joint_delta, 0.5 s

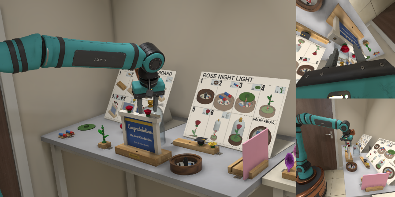R joints 13 1 100 24 73 -79, 696 -55 203, 19 36 -91, -87 50 1, 46. Camera -245 -1061 595, 67 70 -25, 71 -70 -9

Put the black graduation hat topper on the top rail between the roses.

R503580378428577426510
